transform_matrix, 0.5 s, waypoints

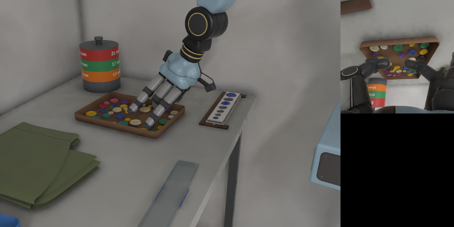R 618 4 57, 44 0 -90, 5 100 3, 31, tips 0 -29 158, 30 124 157, 0 26 160, -30 122 159. Base. Camera 108 836 479, 46 -78 -42, -86 -51 0
matrix: -0.899 0.050 0.435 0.618 0.056 0.998 0.001 0.004 -0.435 0.025 -0.900 0.057; gripper: 0.031; thumb: 0.000 -0.029 0.158; index: 0.030 0.124 0.157; middle: 0.000 0.026 0.160; ring: -0.030 0.122 0.159
base: 0.000 0.000 0.000

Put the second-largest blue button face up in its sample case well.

matrix: -0.926 -0.377 0.039 0.743 -0.377 0.926 -0.005 0.041 -0.034 -0.019 -0.999 0.051; gripper: 0.032; index: 0.030 0.125 0.157; ring: -0.030 0.126 0.156
